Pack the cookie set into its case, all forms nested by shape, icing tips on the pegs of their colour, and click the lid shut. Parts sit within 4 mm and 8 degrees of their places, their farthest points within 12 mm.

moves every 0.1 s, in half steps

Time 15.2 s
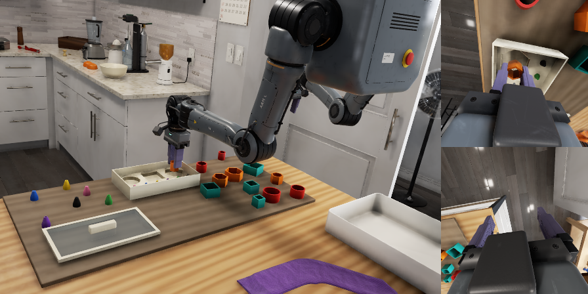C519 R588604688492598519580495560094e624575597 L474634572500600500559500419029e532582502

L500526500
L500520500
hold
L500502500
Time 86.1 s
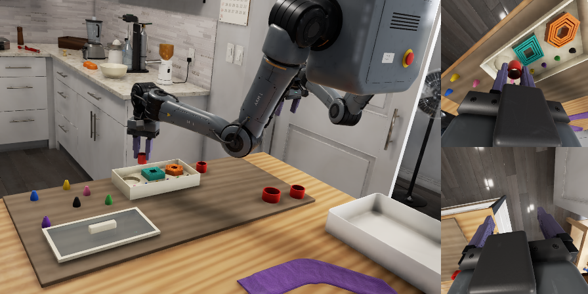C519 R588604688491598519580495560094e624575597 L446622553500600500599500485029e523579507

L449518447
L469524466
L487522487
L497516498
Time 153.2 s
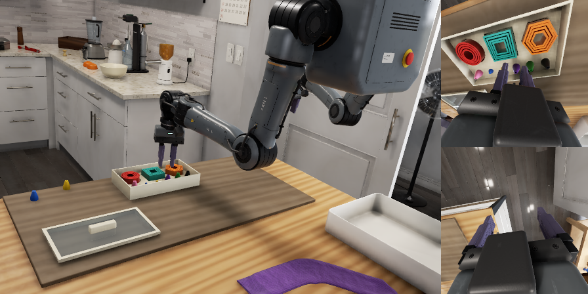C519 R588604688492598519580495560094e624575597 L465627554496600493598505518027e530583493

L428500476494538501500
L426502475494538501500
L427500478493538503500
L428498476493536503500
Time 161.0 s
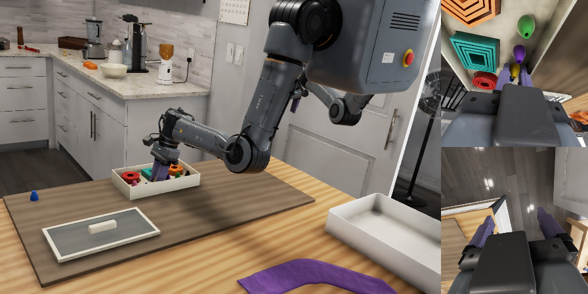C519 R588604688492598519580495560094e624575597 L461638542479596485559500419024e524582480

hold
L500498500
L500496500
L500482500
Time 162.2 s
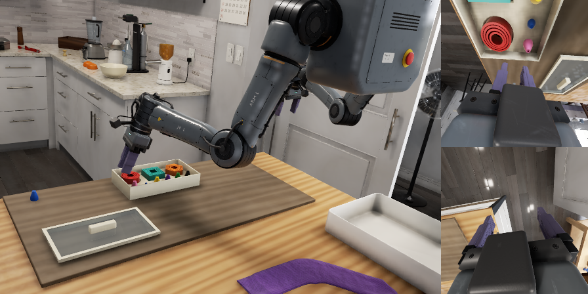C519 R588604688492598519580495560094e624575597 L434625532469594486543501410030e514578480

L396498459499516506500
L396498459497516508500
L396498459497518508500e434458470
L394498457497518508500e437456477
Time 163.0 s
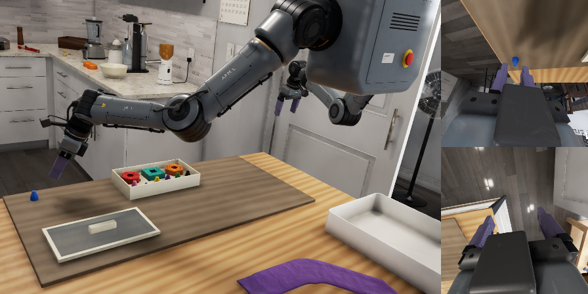C519 R588604688492598519580495560094e624575597 L388625513457590492519501402030e484558473

L440540479497516508500
L470544488499514506500
L490534496
L499520502
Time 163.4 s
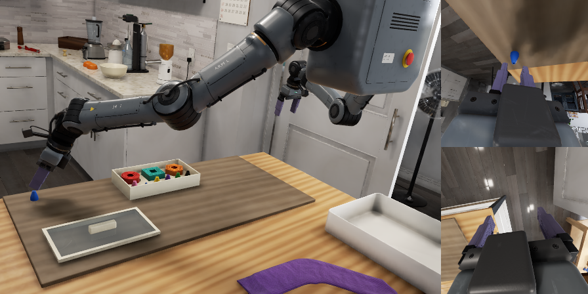C519 R588604688492598519580495560094e624575597 L379633510454588495510500401030e479554476

L502510504499500502500
hold
hold
hold
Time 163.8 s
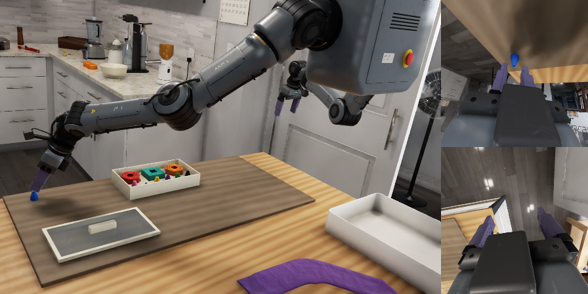C519 R588604688492598519580495560094e624575597 L379634510453588495510500401030e479554477

L499508502501500498505
L496518502
L487530501
L481538500
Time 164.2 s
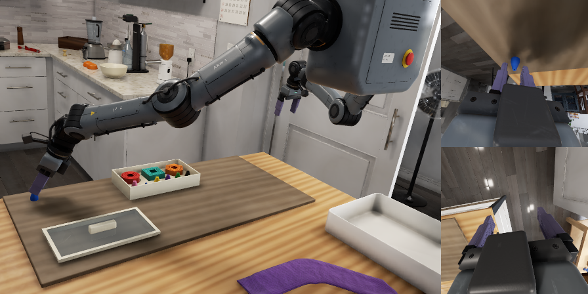C519 R588604688492598519580495560094e624575597 L378638510454589495510500401030e478553481

L484528499
L491516499
L497508498
hold
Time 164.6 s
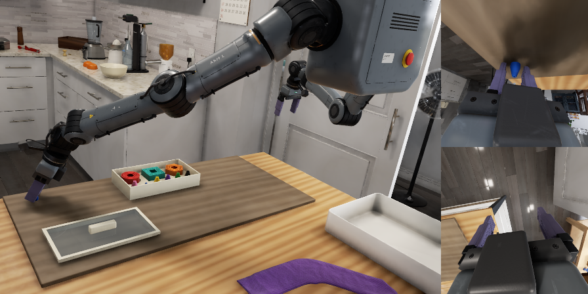C519 R588604688492598519580495560094e624575597 L375642510454589495510500401035e475550489

hold
hold
L500500500500500500482
hold
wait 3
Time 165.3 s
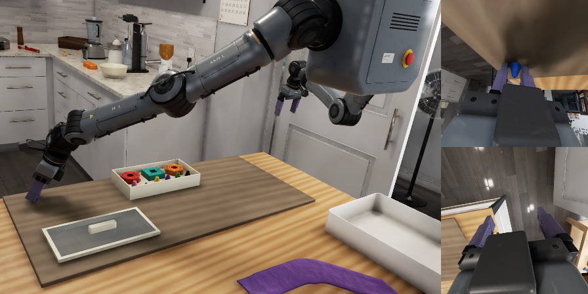C519 R588604688492598519580495560094e624575597 L375642510454588495510500401023e475550489

hold
hold
L500494500
L500486500500498500494
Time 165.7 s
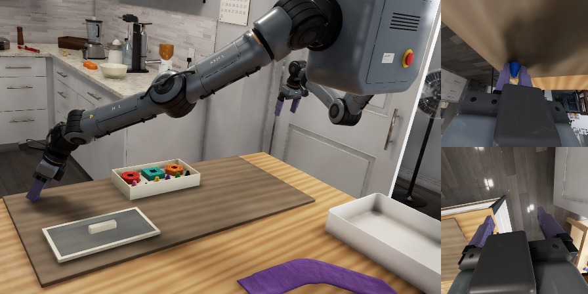C519 R588604688492598519580495560094e624575597 L375642510454588495510500401022e475550489

L503464499500494500500
L511442502502490501500
L534434510500486500500e531528439
L559436518500482500500e541538450
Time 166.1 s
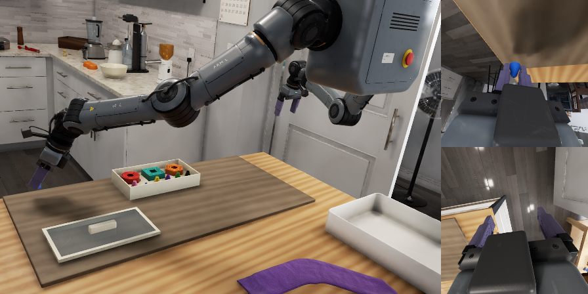C519 R588604687491598519580496560094e624575597 L379631511454588492517500402022e479554478

L580458527500482500500e547542463
L590482530500482500500e551544475
L595498533501482498500e552544488
L596502534499484497500e554542493
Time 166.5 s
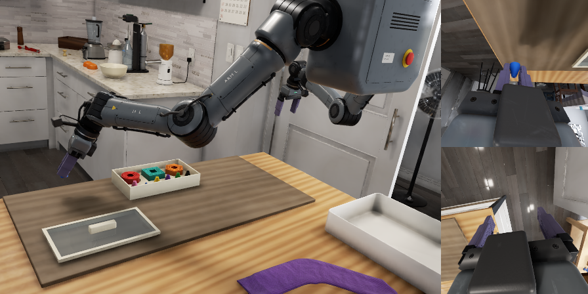C519 R588604688492598519580495560094e624575597 L398625517455588486531501405022e491563471

L596504534498484499500
L598504536500484500500
L598504536500486500500
L596502534498486499500
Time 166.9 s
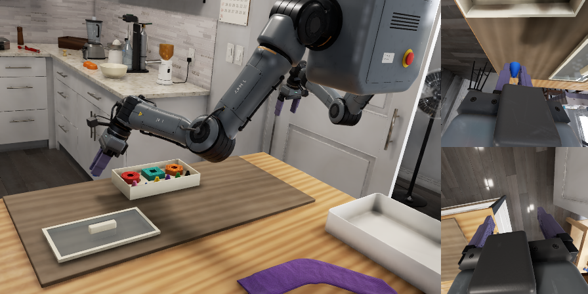C519 R588604688492598519580495560094e624575597 L419625525457588481541501409022e502571469

L595502533499484497500
L595502533501484498500
L595504533500486500500
L591506531500488500500
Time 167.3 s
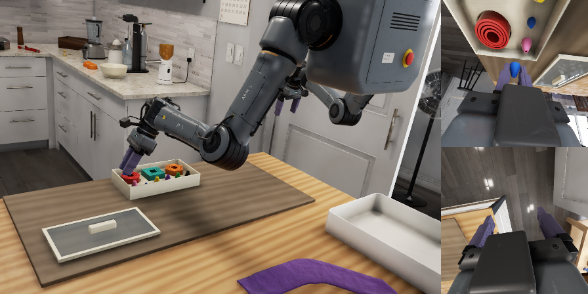C519 R588604688492598519580495560094e624575597 L441625532459588476552500414022e510575470

L574516525500486500500
L550524517500486500500
L524522510
L507518504
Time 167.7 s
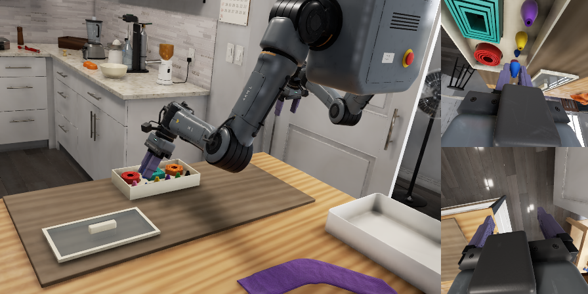C519 R588604688492598519580495560094e624575597 L452629536461588473559501419022e512576471

L500514500
L498510499
L500506500
L500502500
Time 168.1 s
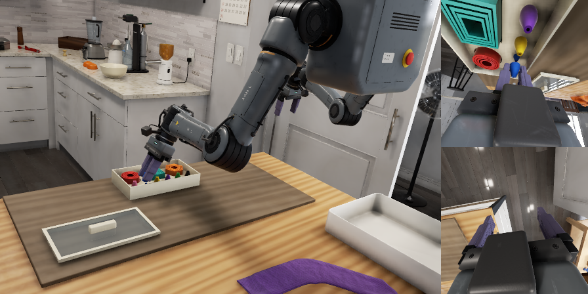C519 R588604688492598519580495560094e624575597 L453632536461588473558500419022e511576470

hold
hold
L503506499
L504512500
L503518499
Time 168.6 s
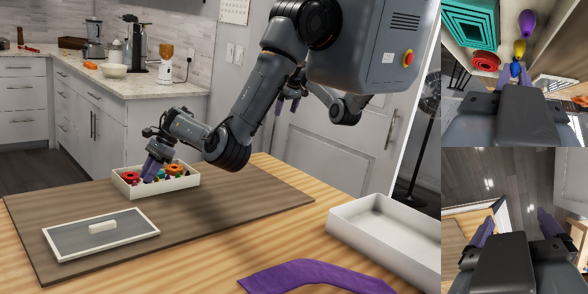C519 R588604688492598519580495560094e624575597 L453634536461588473558500419022e511576470

L500520500
L500520500
L500516500
L500508500
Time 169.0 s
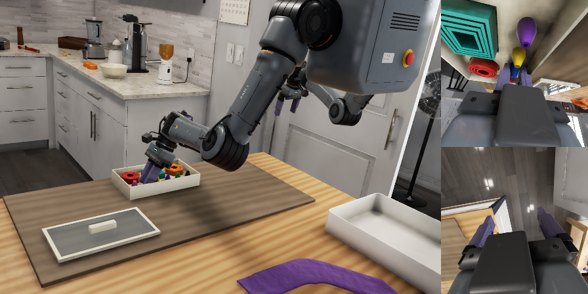C519 R588604688492598519580495560094e624575597 L453637536461588473558500419022e510575470

hold
hold
L502502501500498500510
L500502500500498500507
hold
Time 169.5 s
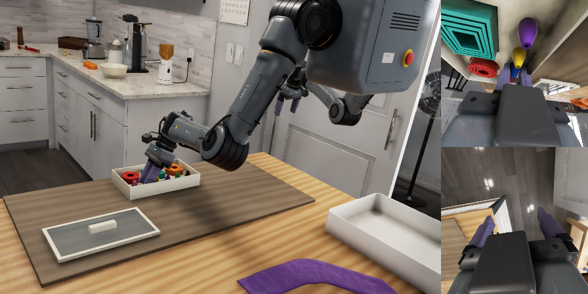C519 R588604688492598519580495560094e624575597 L453637536462588472559500419021e510575470

hold
hold
hold
L500498500
L500496500
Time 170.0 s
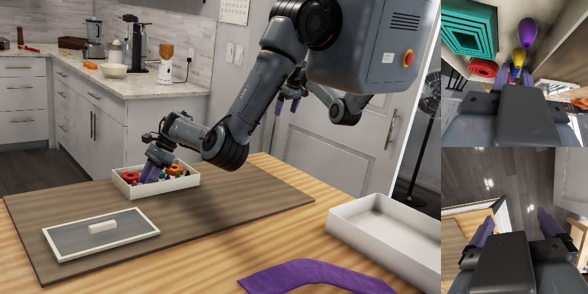C519 R588604688492598519580495560094e624575597 L453637536462588472559500419028e510575470

L500482500
L500460500
L497448486503500495500
L491448461508500486500
